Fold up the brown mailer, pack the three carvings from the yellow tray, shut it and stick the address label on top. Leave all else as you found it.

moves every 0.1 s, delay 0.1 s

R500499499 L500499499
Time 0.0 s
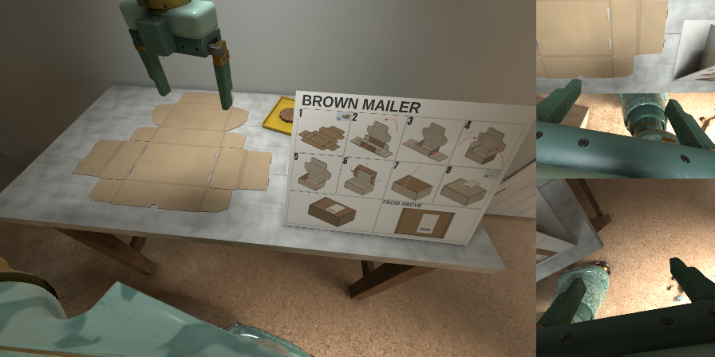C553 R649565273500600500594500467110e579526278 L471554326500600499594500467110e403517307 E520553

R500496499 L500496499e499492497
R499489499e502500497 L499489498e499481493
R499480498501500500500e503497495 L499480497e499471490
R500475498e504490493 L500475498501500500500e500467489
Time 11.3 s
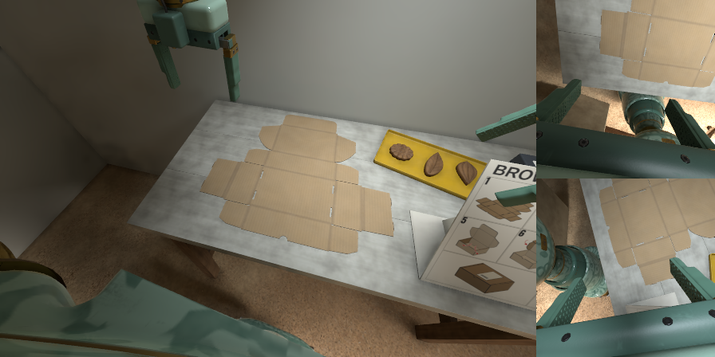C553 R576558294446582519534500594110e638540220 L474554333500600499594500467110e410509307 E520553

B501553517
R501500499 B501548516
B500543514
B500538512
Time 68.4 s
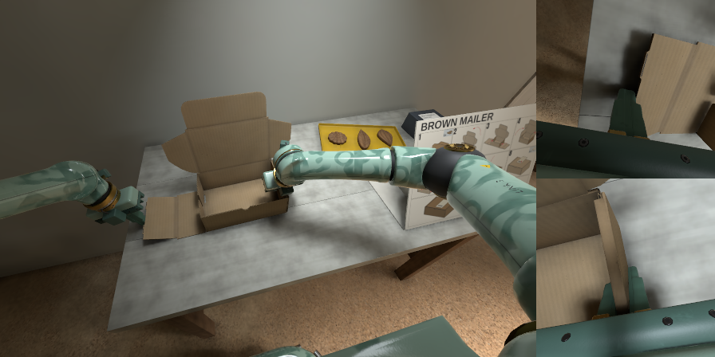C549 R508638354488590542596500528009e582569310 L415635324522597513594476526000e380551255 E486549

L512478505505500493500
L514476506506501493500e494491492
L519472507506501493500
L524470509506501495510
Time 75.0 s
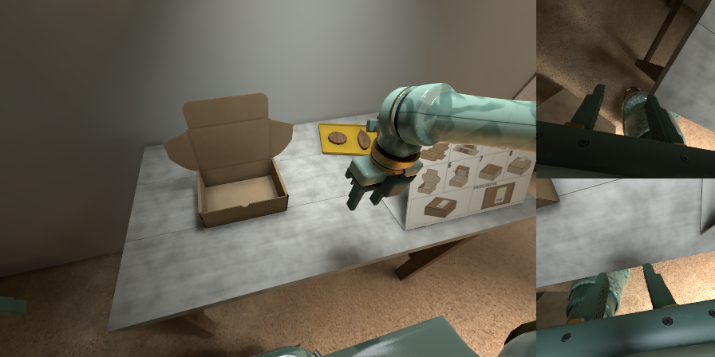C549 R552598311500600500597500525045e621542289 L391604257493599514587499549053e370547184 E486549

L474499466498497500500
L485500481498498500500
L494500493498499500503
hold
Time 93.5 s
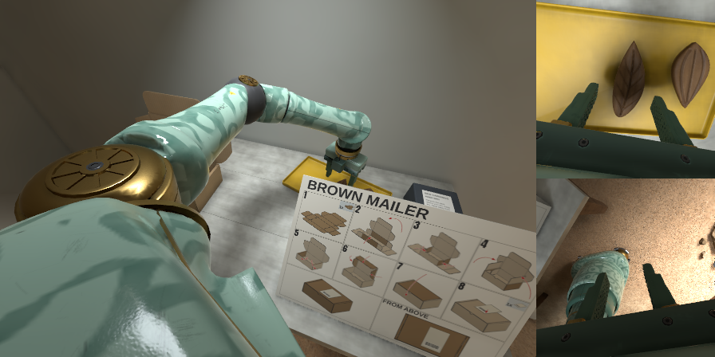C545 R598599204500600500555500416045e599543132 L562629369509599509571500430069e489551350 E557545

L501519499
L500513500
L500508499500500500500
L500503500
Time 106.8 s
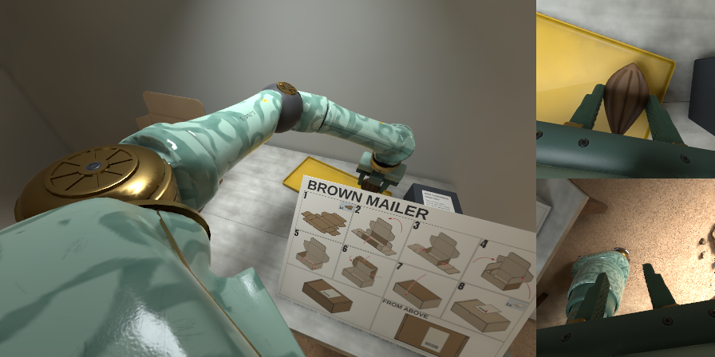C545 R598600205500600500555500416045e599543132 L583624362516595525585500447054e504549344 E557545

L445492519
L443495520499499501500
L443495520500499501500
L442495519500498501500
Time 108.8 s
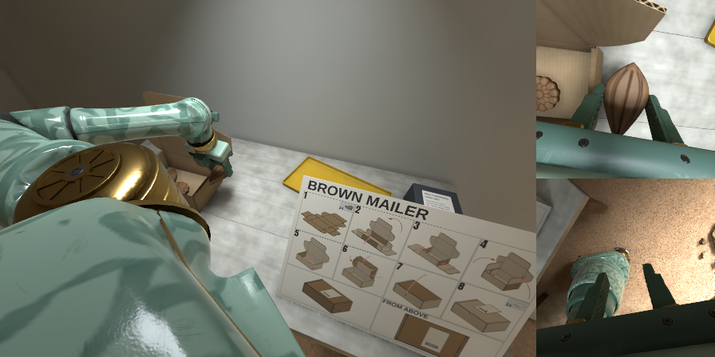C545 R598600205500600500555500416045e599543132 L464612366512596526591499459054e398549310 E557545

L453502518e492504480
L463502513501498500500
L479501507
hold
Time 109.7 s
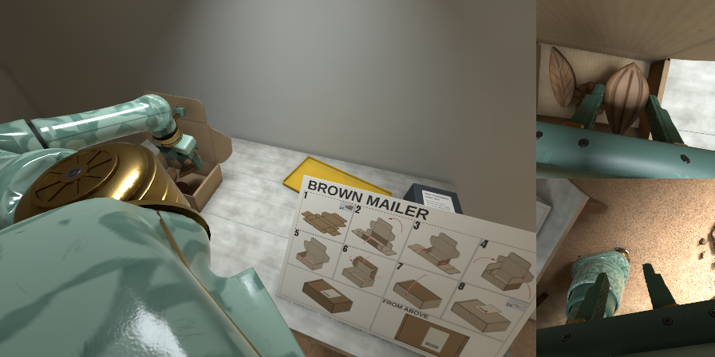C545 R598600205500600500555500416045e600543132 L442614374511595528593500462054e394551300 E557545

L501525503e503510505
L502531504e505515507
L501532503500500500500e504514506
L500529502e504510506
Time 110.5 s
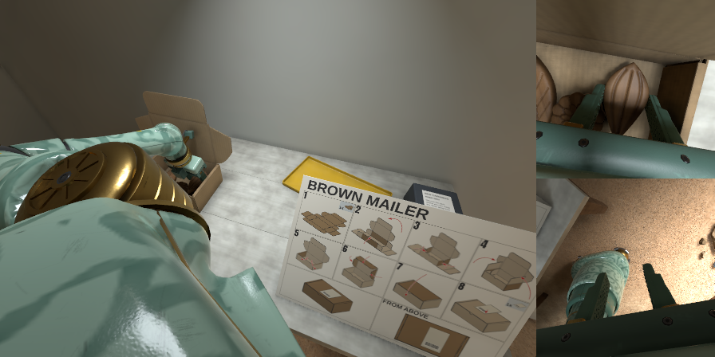C545 R598600205500600500555500416045e599544132 L442635377511596527593500462054e397559305 E557545

L500508499
hold
L499501499500500500510
L500500500500500500509
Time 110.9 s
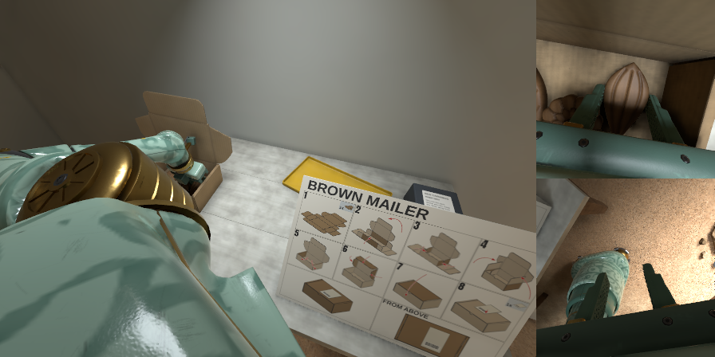C545 R598600205500600500555500416045e599544132 L442639376511596527593500462054e397561305 E557545

hold
hold
hold
hold
L500489500
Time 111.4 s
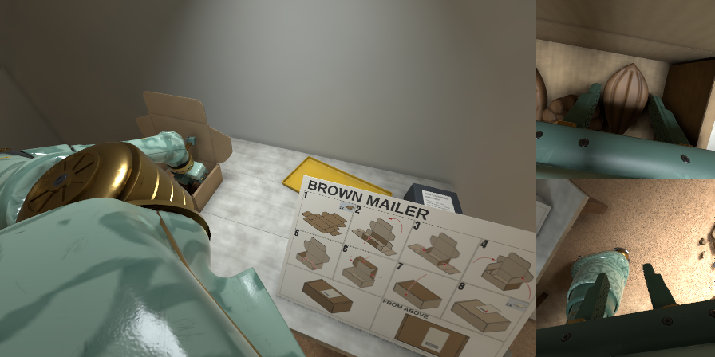C545 R598600205500600500555500416045e600544132 L442639376511596527593500462063e397561305 E557545

L500477500
L499468498e495488495
Re500500500 L499462497e494487492
L498458495e494485491
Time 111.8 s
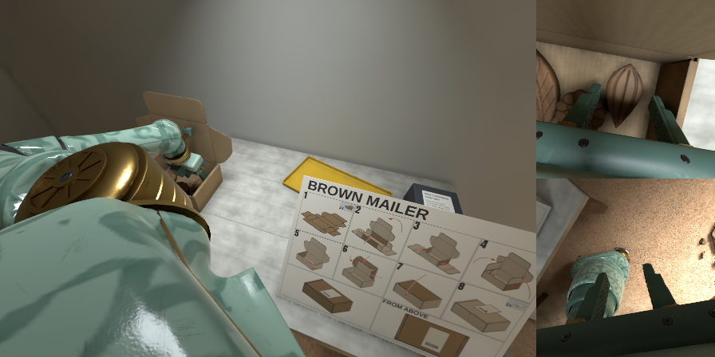C545 R598600205500600500555500416045e600544132 L442629376511596527593500462063e396557304 E557545

L498456492e494483490
L498458485e493483485
L498462478e493483481
L497468477e493485479
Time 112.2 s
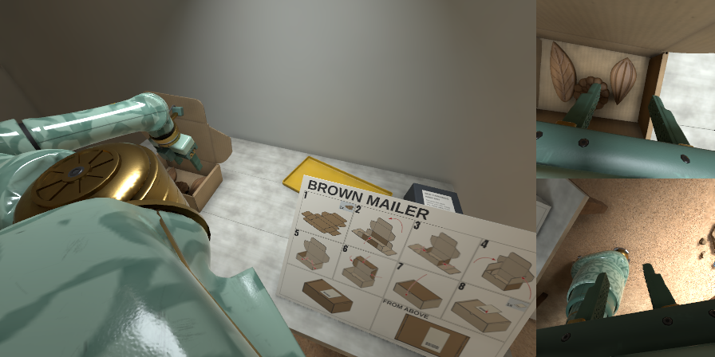C545 R598600204500600500555500416045e599544132 L441610371511595528593500462063e393550298 E557545

L498476480e494488481
L499487488e498493491
hold
hold
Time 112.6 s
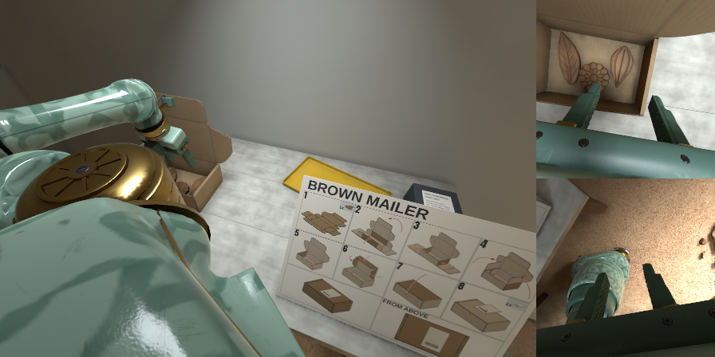C545 R598600205500600500555500416045e600544132 L441601364511596527593500462063e391545291 E557545

hold
hold
B498503503
B495509508
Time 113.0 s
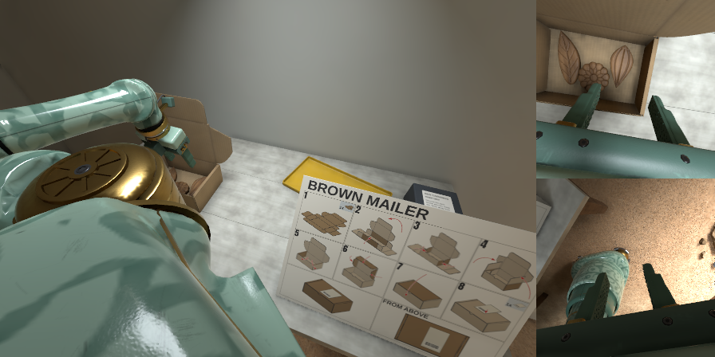C545 R598600205500600500555500416045e599544132 L441602364511596527593500462063e391545291 E557545

B492515514
B489520519
B485526524
B482530528
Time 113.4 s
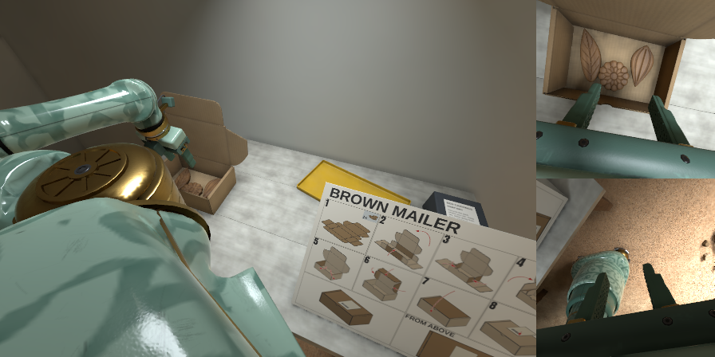C545 R598600205500600500555500416045e600544130 L441602364511596527593500462063e393545291 E557545

B481533532
B479536535
B478538536
B478539536
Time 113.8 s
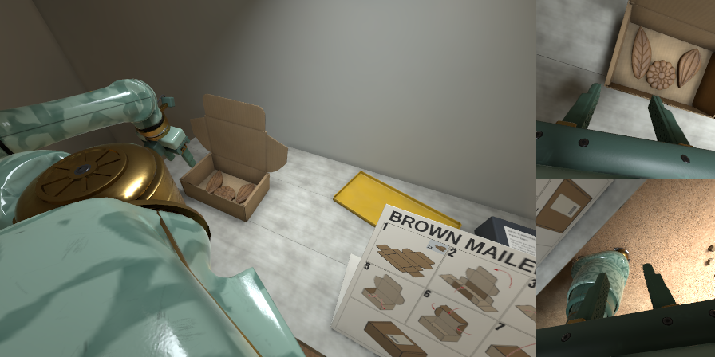C545 R598600205500600500555500416045e600544129 L441602364511596527593500462063e394545291 E557545

B478538535
B479536534
B480533531
B483530528
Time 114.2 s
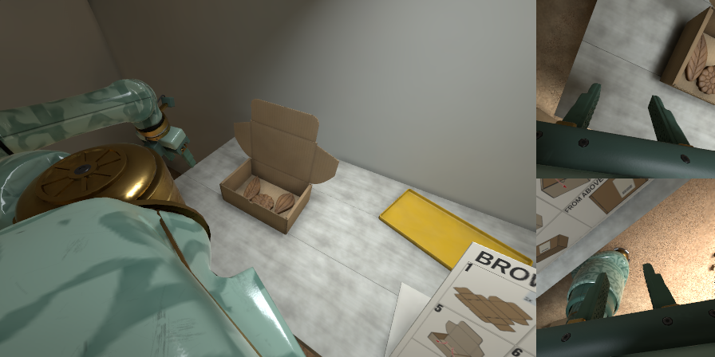C545 R598600205500600500555500416045e601544129 L441602364511596527593500462063e394545291 E557545

B486525524
B489520519
B492515513
B495508507
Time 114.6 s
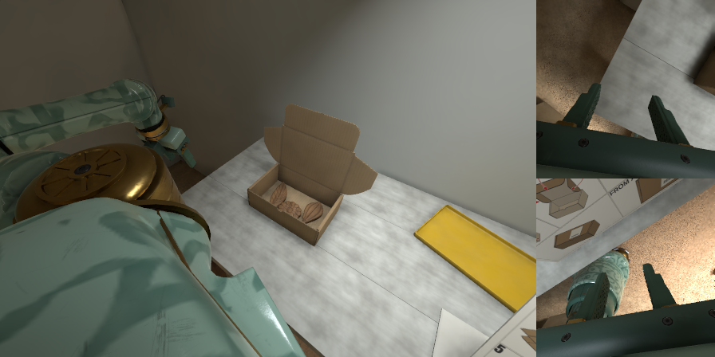C545 R598600205500600500555500416045e600544131 L441602364511596527593500462063e392545290 E557545

B498504504
B499507506
B499514511
B498523518
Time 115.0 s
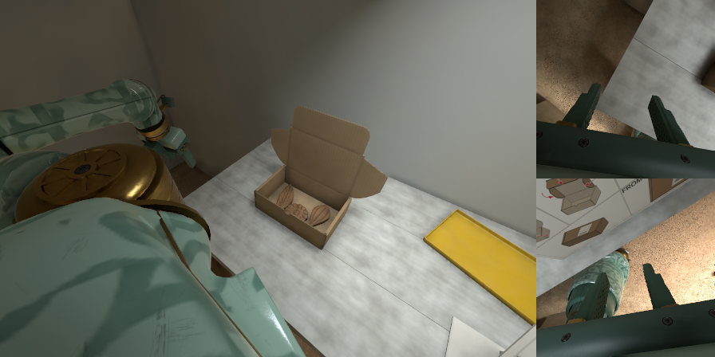C545 R598600205500600500555500416045e599544132 L440601364511596527593500462063e391545291 E557545

B497530524
B496536529
B496541534
B495544537
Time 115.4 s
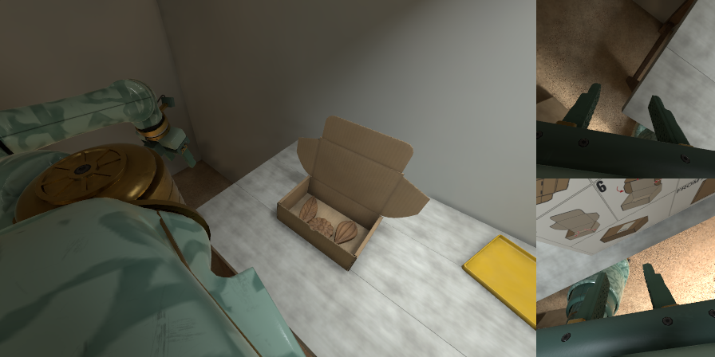C545 R598600205500600500555500416045e600544129 L441602364511596527593500462063e393545290 E557545

B495547538
B495548538
B495547538
B495544536
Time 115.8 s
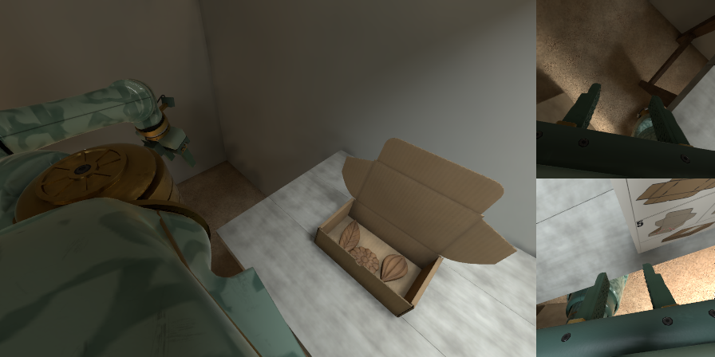C545 R598600205500600500555500416045e600544128 L441602364511596527593500462063e393545290 E557545

B495540532
B496534527
B497527522
B498521517
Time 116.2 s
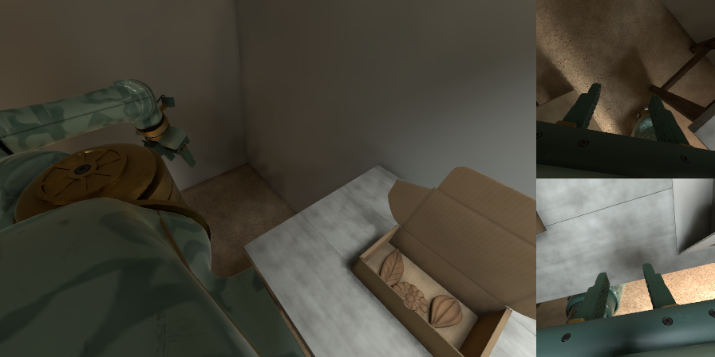C545 R598600204500600500555500416045e600544129 L441602364511596527593500462063e393545290 E557545

B499513510
hold
L501498498
hold
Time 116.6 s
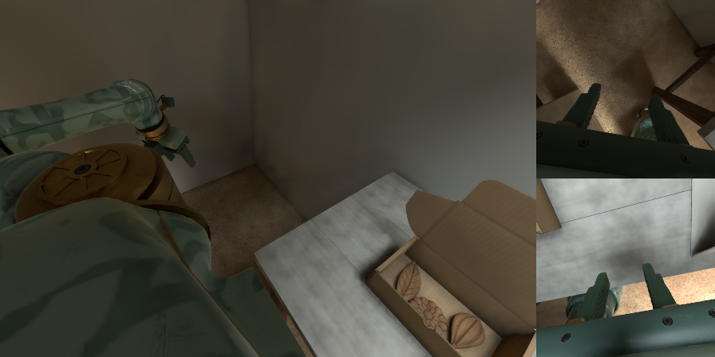C545 R598600204500600500555500416045e600544132 L441602364511596527593500462063e391545290 E557545

hold
hold
hold
hold
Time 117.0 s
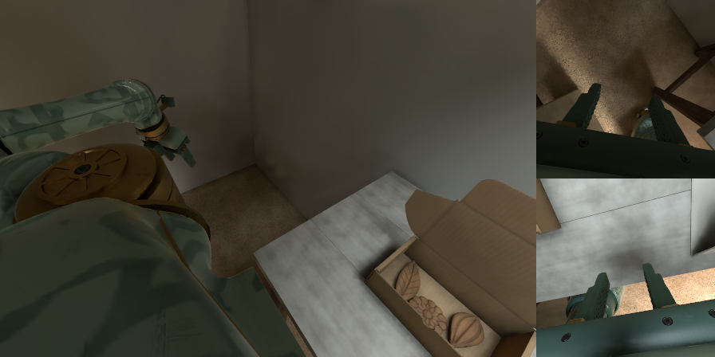C545 R598600205500600500555500416045e600544132 L441602364511596527593500462063e391545290 E557545

E497501
E480501
E451501
E416501
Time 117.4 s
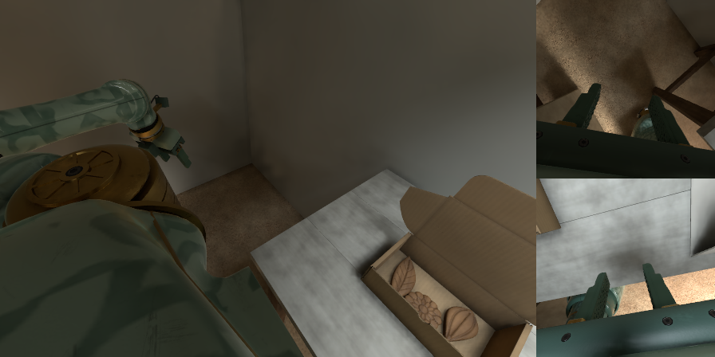C545 R599600209500600500558500419045e604544136 L435602361510596528594500466063e388545286 E555545

E386502
E366502
E358503
E362502
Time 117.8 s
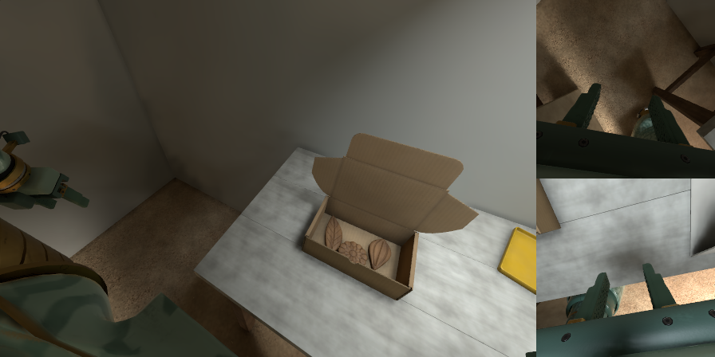C545 R595600256500600500590500456045e633544195 L379601314496596529599500514063e373545225 E527545

E379502
E407502
E443501
hold
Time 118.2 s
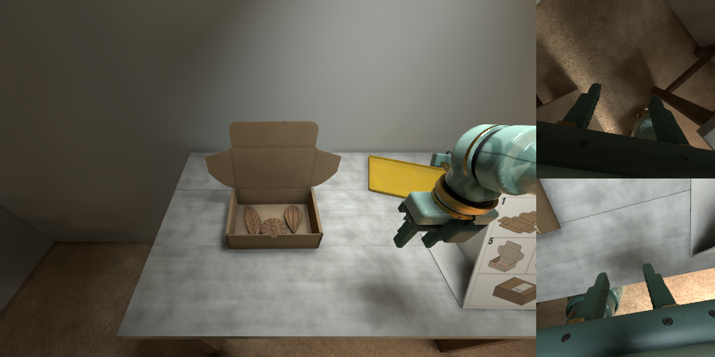C546 R569599298500600500600500505045e632543262 L352601243482596523580500560063e389544163 E498546

hold
hold
hold
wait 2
R498498501501495502500 L506498515501504500500
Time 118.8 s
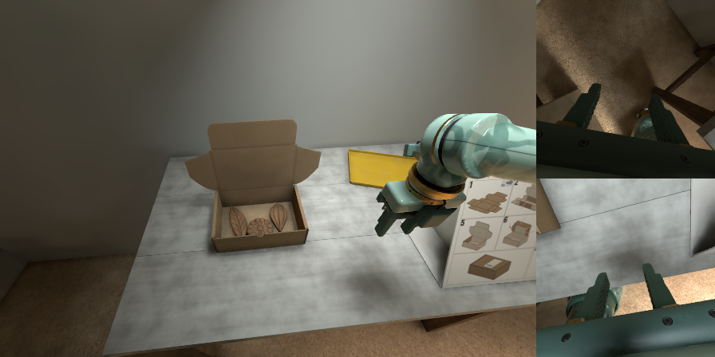C546 R564599302500600500599500511045e629543270 L351601234481596522576500565063e393544156 E494546

R496496502503490503500 L513496532502509499500e483501515
R495495502504485505500 L519495546502514499500e475501523
R493494503505481506500 L523495554503517499500e471501530
R492492503507477508500 L525494558503518499500e468501538
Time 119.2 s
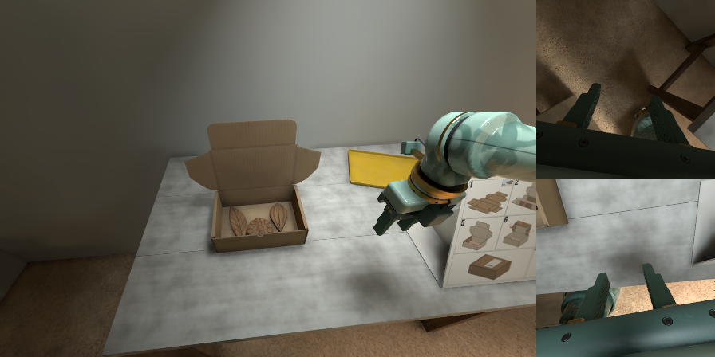C546 R563598302495600503597504524045e630544268 L356600246485595526583498555063e387544162 E494546

R491491503507475509500 L526493560503518499500e468500544
R490490503508473509500 L526493560503518498500e471501546
R490490503508472509500 L526494560504518498500
R490490503508472509500 L527493559504519499500
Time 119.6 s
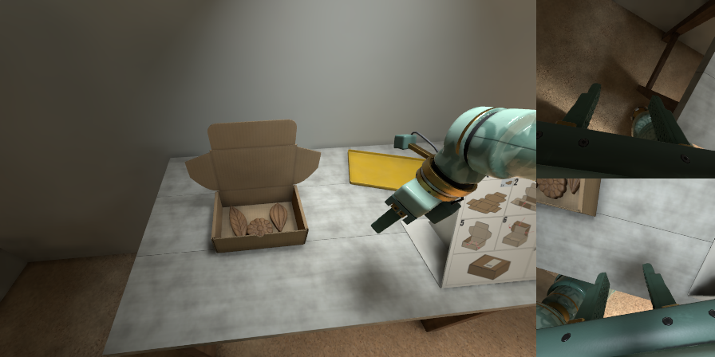C546 R558594304480597510580511559045e633544263 L367597272495594533595495531063e373544181 E494546

R490489503508472510500 L528492558504520499500
R490490505507473510500 L532492556504522498500
R489491509507474509500 L535492554505525498500
R488493521507477508500 L539491551506528498500
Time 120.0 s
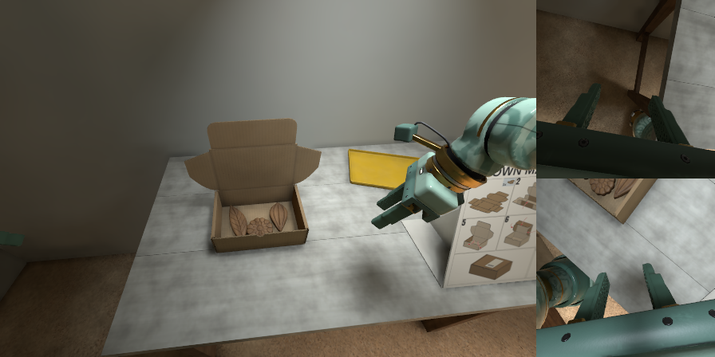C546 R554589305462592508547512587045e635544260 L380593297508593537600492500063e365542205 E494546

R489495532506481506500 L543490548506530498500e499494552
R490498538504486505500 L547490545506533498500e504492554
R491500540503490504500 L550489542506535497500e508493553
R491501541503491503500 L551489539506535497500e513496555
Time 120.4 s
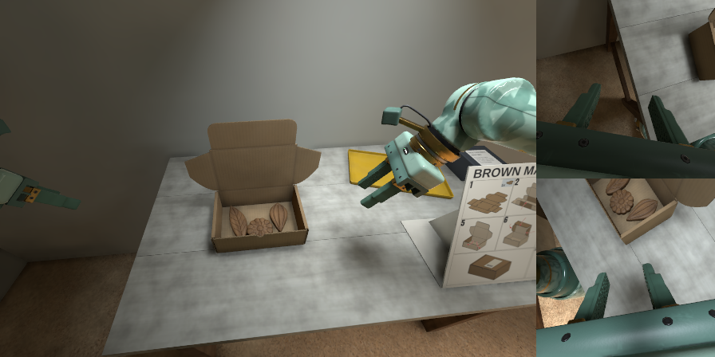C546 R549588318451587502518508598045e630547269 L399590318527589536589491455063e364540228 E494546

R492500542503491503500 L550490538507536497500e518498556
R492500541503492503500 L550491538507535497500
R491500541503492502500 L550492536506534497489
R491500541503492502500 L549497529506529498500
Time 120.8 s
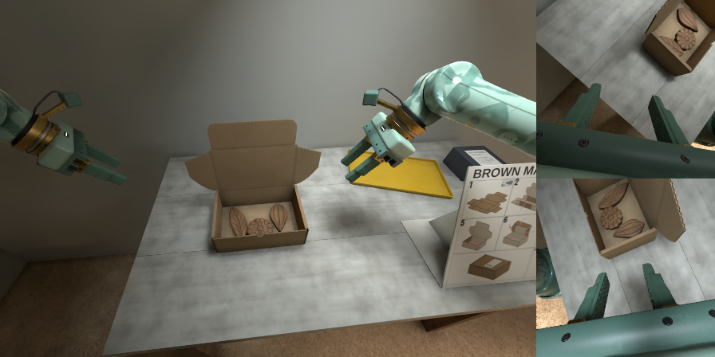C546 R545588336446584498504505600045e621550281 L421586335547585523553494415063e372539253 E494546

R492500539503492503500 L548503522505523498486
R493500533503494502500 L543505515504518498500
R495500526503495501500 L535505510503513499500
R497500514 L519504505502507500500
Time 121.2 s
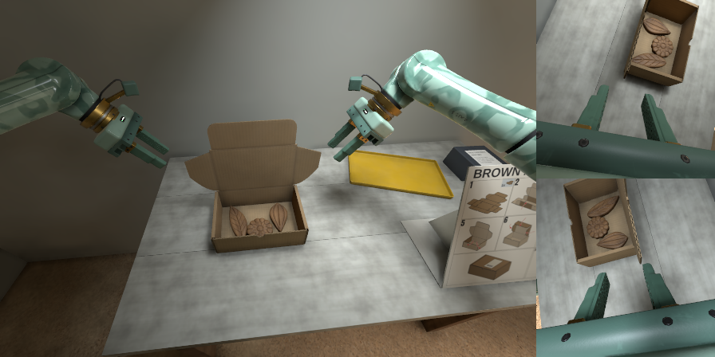C546 R541589353443582494492502600045e607552293 L442586346556582509518499402044e386542272 E494546

R499499504
hold
hold
L500499500
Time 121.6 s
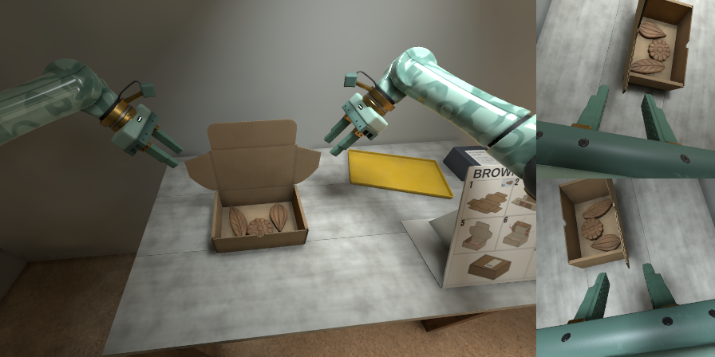C546 R541588357443582494489500599045e604552296 L447588347557582507511500401044e389543275 E494546

hold
hold
L499499499
hold
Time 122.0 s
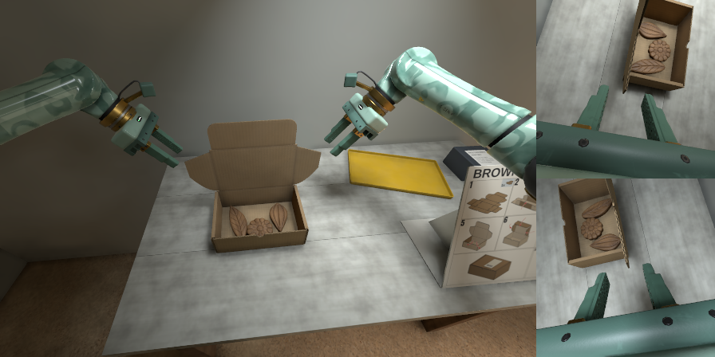C546 R541589357443582494490500599045e604552295 L447587347557582507512500401044e389543275 E494546

hold
hold
R495506499500500500495 L506510501500500500493
R490513498500500500490 L513520501500501500487e507506506
R487516499 L516524502
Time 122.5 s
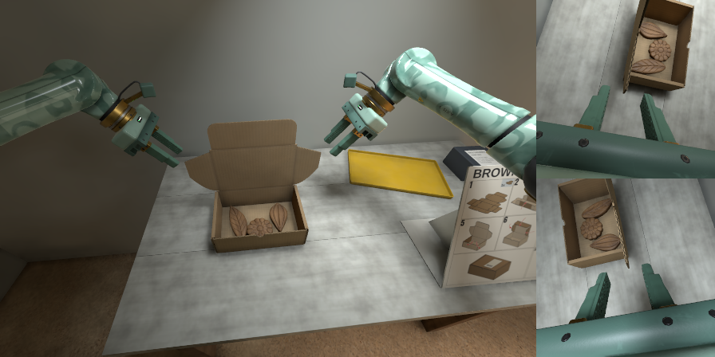C546 R540590357443582494490500599040e604553296 L448589348557582507512500401037e389544276 E494546

R488516499500500500496 L514521502500501500500
R488515498 L509513500
R489513498 L503504499500500500469
R493508498
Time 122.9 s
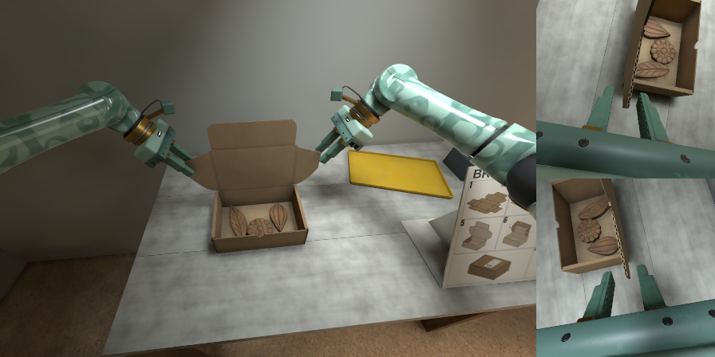C546 R534597356443582494490500599031e601557296 L453598348557582505510500400031e393548278 E494546

hold
L500499500
R501500499500500500469
hold
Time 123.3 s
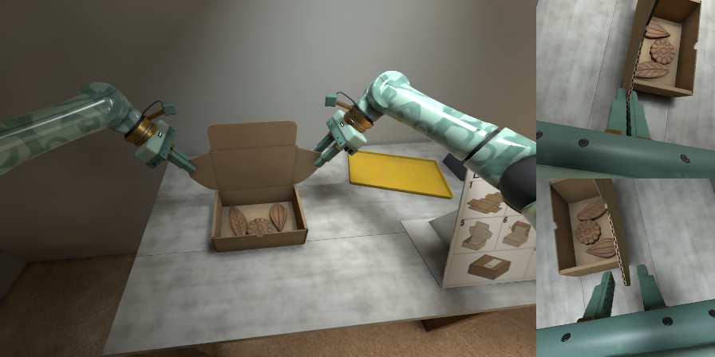C546 R532599356443582494490500599031e600558296 L453598348557582505510499401002e393548278 E494546

R500499500
hold
L500499499500499500500
R500499499 L501499496500492500500
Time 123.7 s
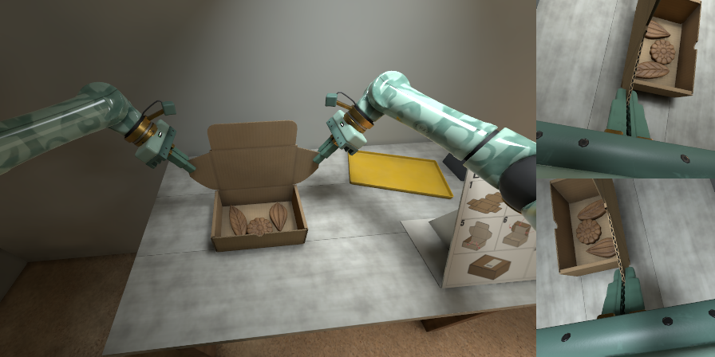C546 R533599356443582494490501599002e600558297 L453598348557582506510500401002e393548278 E494546

R500499498501501500500e504497499 L502499492501485500500
R499499495501508500500 L503499489501478500500
R499499492500516500500 L505499487501472500500
R499499489500523501500 L507499486501470500500
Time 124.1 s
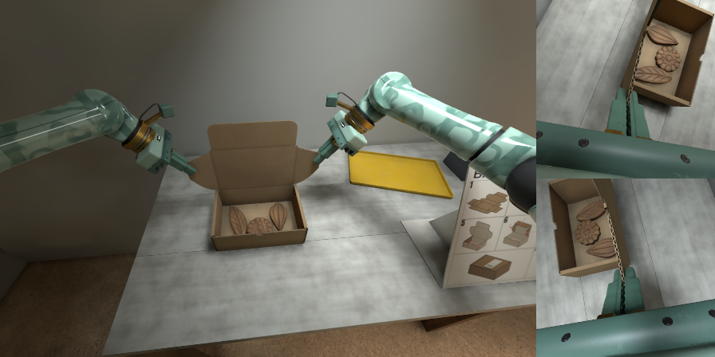C546 R533599355443582497495500600002e603557295 L454598346554582518531501405002e387546273 E494546

R498499486500528501500 L509500486501470500500e491483490
R496500485501530501500 L510500487502470500500
R495500485501530501500 L511500488502470500500
R493501485501529501500 L512501490502471500500
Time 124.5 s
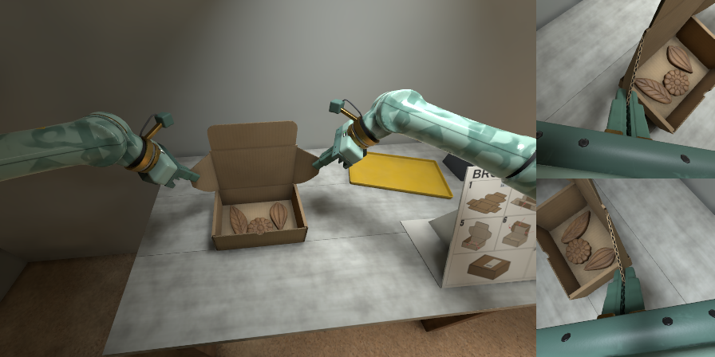C546 R532599350446581521535498594002e613557287 L457598340540581543571502429002e382541268 E494546

R492501487501529501500 L513501492502471499500
R491502488501529501500 L514501493503470499500
R490502489501529501500 L514501494504471499500
R489502490501530502500 L514502495506472498500
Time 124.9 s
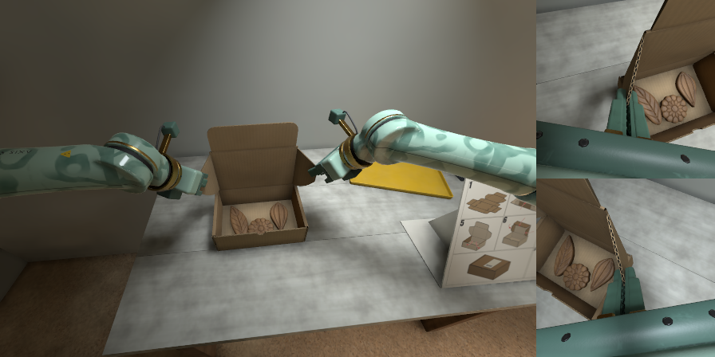C546 R529600344460580545573497569002e615556286 L462599336518579559595502469002e388540274 E494546

R488502491502530502500 L514504495508472498500e536504527
R487503492504529503500 L513508492514476498500e538510525
R488504492506528504500 L510511489520482499500
R490508489510524505500 L506517486524490500500
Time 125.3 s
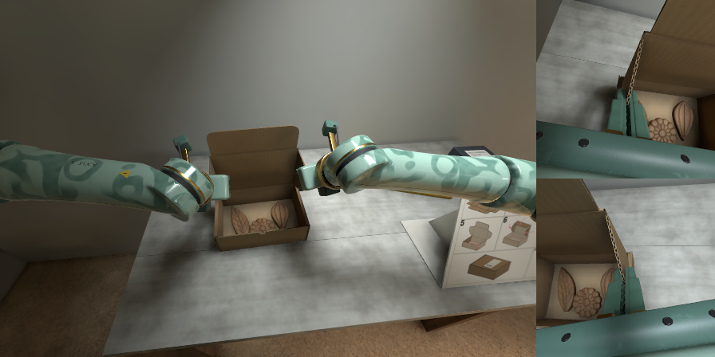C546 R524600340483575563596498529002e605560293 L468600332493571570599499511002e402542285 E494546

R492511487516519506500 L503521486525496502500e515556499
R496515486521511505500e485531495 L502525487524499503500e508568488
R500518486523504503500e494529489 L501526488522500504500e505565481
R501520486523501502500e496528487 L500525490519500503500e506552480
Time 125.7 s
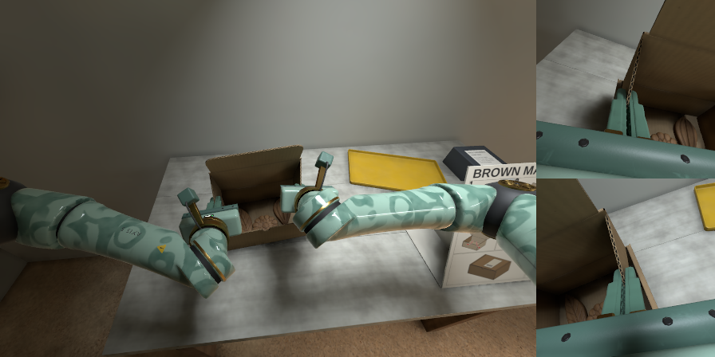C546 R520605334497556583600504501002e594572295 L470607327485538591598493518002e410564286 E494546

R501520488523501502500e494527487 L499521492516499503500e506538483
R501519491521501502500e492523488 L499514495508499502500e504521489
R501515494518500501513e493521488 Le501507496
R500508497512500500500 L499502499
